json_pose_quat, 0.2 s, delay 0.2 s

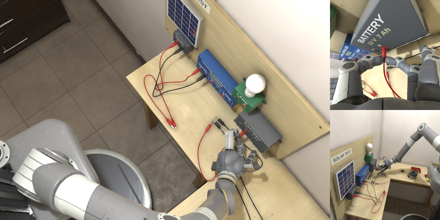R 651 -153 124, 72 56 -41, 7 -65 -76, 3, tips 0 -16 159, 30 99 175, 0 10 161, -30 96 176. Base. Camera 272 -275 1388, 15 26 -95, 85 -52 0
{"arm": {"position": [0.651, -0.153, 0.124], "rotation": [0.399, -0.828, 0.134, -0.370], "gripper": 0.003, "thumb": [0.000, -0.016, 0.159], "index": [0.030, 0.099, 0.175], "middle": [0.000, 0.010, 0.161], "ring": [-0.030, 0.096, 0.176]}, "base": [0.000, 0.000, 0.000]}

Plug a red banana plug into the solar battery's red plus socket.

{"arm": {"position": [0.661, -0.152, 0.124], "rotation": [0.400, -0.827, 0.135, -0.371], "gripper": 0.000, "thumb": [0.000, 0.006, 0.143], "index": [0.030, 0.095, 0.176], "middle": [0.000, -0.022, 0.135], "ring": [-0.030, 0.095, 0.177]}}
